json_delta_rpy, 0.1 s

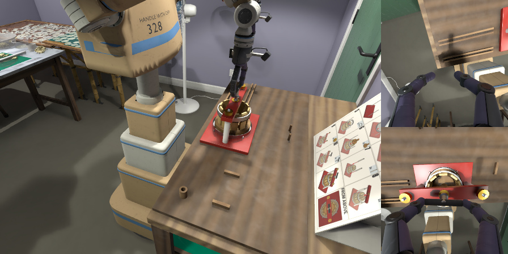R 414 -60 1019, 1 -1 -100, -8 -100 1, 73, tips 0 -47 146, 0 43 147. L 366 337 1048, 0 0 -100, -18 -98 0, 38, tips 0 28 146, 0 -26 146. Base. Camera 537 -786 1394, -30 73 -61, 92 38 0

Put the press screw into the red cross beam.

{"right": {"position": {"x": -0.4, "y": 0.2, "z": -0.3}, "grip": 0.47}}
